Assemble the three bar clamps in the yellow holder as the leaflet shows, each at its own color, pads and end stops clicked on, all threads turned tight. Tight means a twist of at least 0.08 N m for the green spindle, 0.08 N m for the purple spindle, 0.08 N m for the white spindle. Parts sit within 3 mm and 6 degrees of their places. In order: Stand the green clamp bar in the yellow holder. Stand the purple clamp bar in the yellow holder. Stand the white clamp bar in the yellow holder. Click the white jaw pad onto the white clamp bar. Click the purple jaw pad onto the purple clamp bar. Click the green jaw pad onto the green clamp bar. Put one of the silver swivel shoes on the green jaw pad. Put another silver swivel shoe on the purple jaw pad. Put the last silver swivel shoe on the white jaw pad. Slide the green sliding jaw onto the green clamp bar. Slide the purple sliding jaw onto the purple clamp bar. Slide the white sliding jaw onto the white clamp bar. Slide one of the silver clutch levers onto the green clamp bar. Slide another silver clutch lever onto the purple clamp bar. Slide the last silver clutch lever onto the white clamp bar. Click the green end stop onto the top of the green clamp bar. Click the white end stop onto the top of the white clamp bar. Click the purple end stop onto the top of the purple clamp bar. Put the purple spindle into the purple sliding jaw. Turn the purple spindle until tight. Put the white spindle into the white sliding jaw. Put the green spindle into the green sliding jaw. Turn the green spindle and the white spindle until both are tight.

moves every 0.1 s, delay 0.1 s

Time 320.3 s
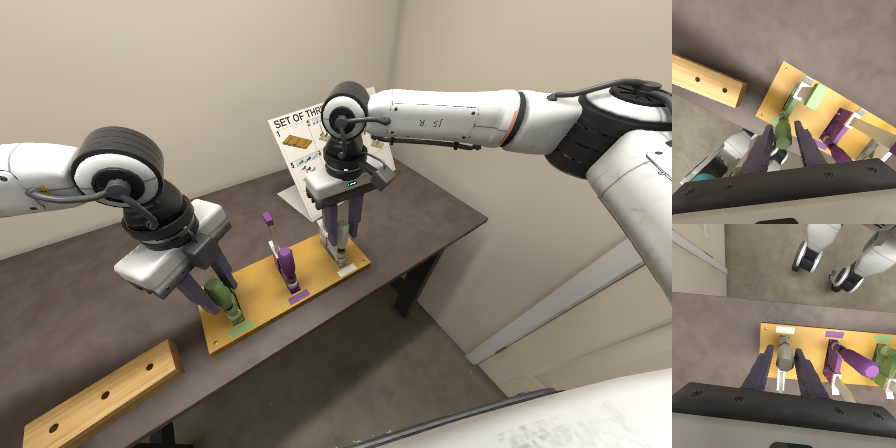C546 R503599334500600500419500442039e575531315 L448599298500600500523500597039e384524260

R500500501500471500461 L500500500500472500461
R500500500500485500500 L499500500500486500500
hold
hold
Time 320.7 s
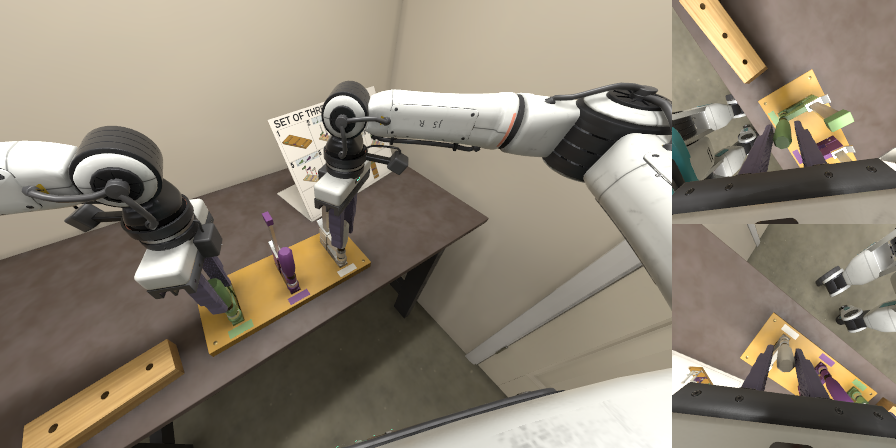C546 R503599334500600500454500411039e575531315 L448599299500600500479500598039e384523259

hold
hold
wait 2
R500500500500516500500 L500500500499515500500
R499500500500533500500 L500500500499531500500
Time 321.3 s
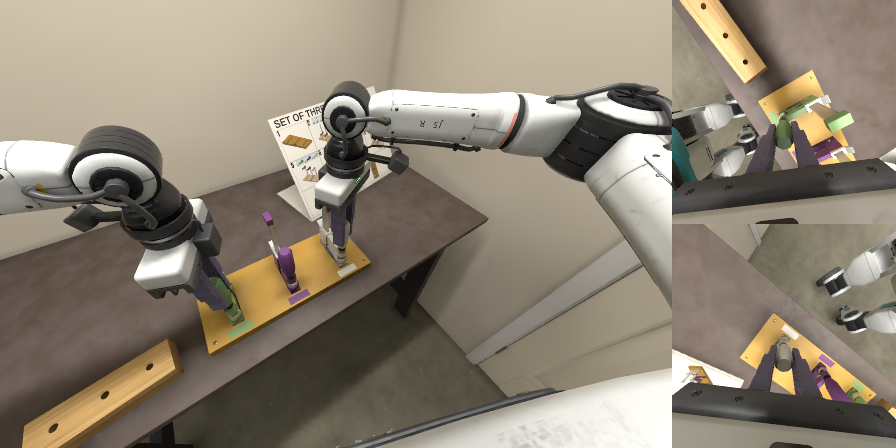C546 R503599334500600500454500411027e575531315 L448599299500600501479500598027e384523259

R499500500500544500500 L500501500500542500500
R499500501500551500500e499495500 L500501500500549500500e501501501
R499500501500554500500 L500501501500552500500
R499500501500555500500 L500501501500553500500
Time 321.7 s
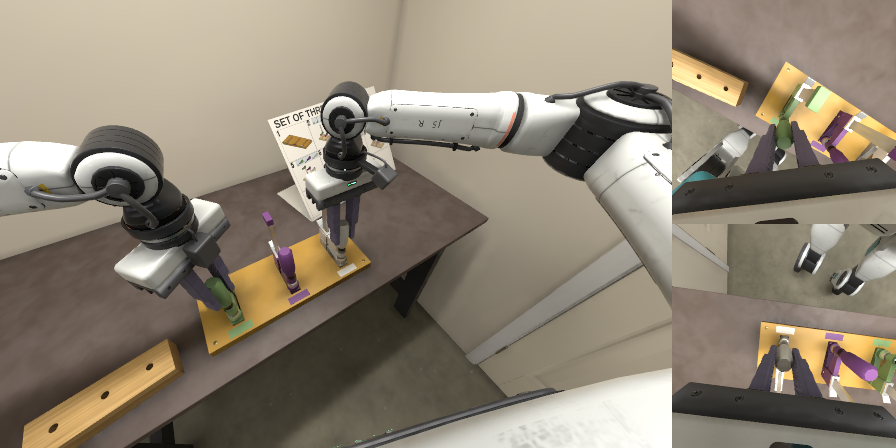C546 R502599334500600500415500447027e575531315 L448599299500600500530500596027e384524260

R500500501501555500500 L500501501500553500500
R500501501501555500500 L500501501500553500500
R500501501501555500500e501494499 L500501500500552499500
R500501501500555500500 L500501500500552499500e499501499
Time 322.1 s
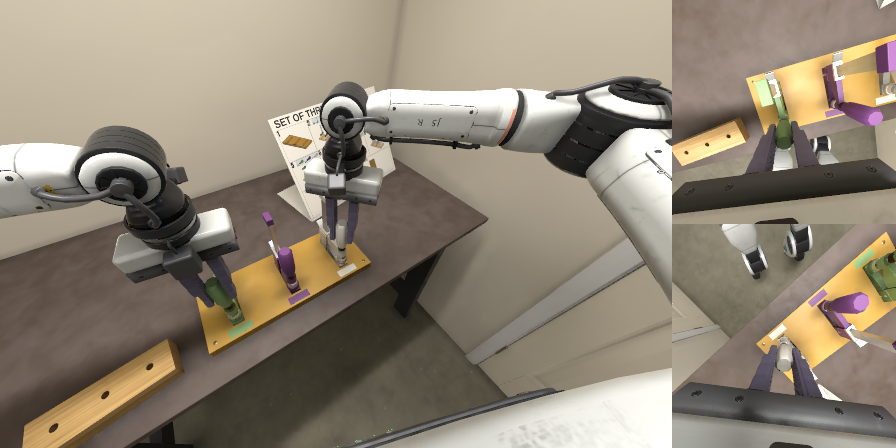C546 R502599334500600500407500538027e575530315 L448599299499600500594501535027e384526260

R500501501500555500500 L500501500500553500500
R500501500500554500500 L500501500500553500500
R500501500500554500500 L500501500500553499500
R500501500499555499500 L500501500499553499500
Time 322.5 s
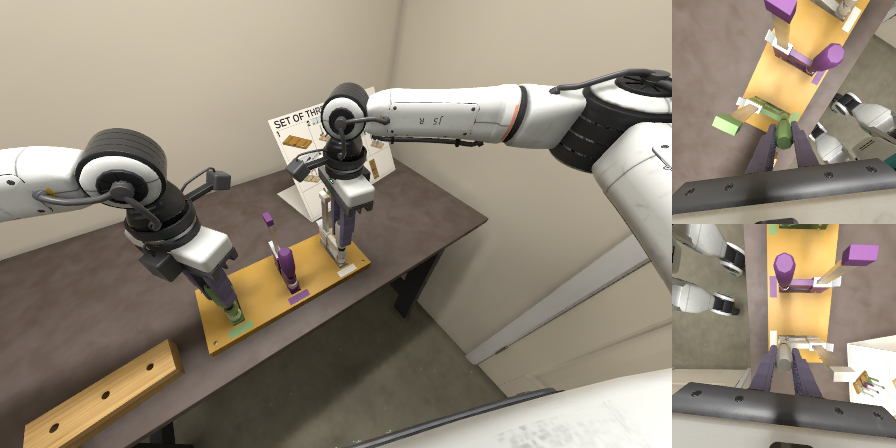C546 R502600334499600500466499594027e575528315 L448600299499600500590501456027e384527260

R500502500499555499500 L501501500499552500500e499502500
R501502499499555500500 L501501500500552500500
R501502499499555500500 L501501500499553499500
R501502500498555499500e496494500 L500501500499553499500
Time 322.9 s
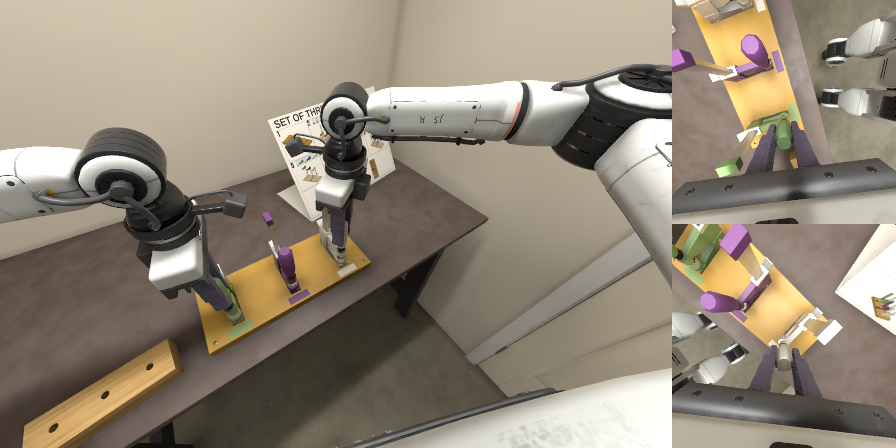C546 R502599334499600501548500588027e575527315 L448600299499600501530501405027e383528260

R500502499498555499500 L500501499499553499500
R500502499499555499500 L500501499499553499500e499501499
R500502499499554500500 L500501499499552500500
R500502500498552500500 L500501499499550500500
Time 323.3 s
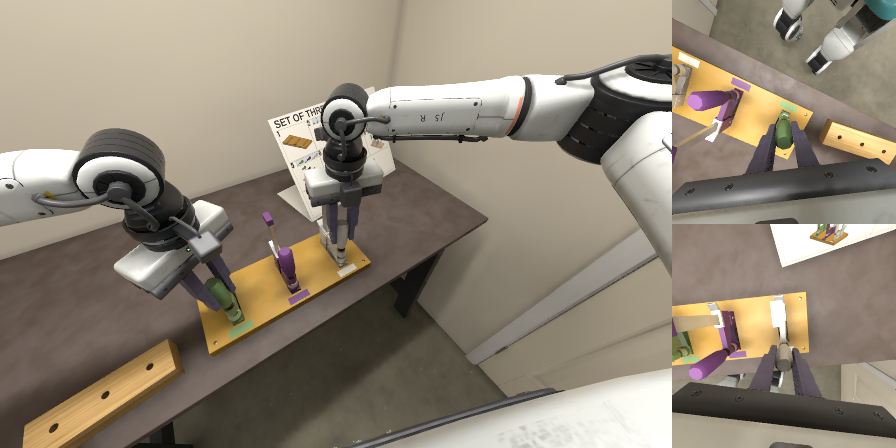C546 R502600334500600501598500522027e575525314 L448600299500600501451501413027e383530260

R501501500498542500500 L500501500499540500500
R500502500499529500512 L500501500499528499512
R500501500499515500500 L500501500499515499500
R500501500499505499500
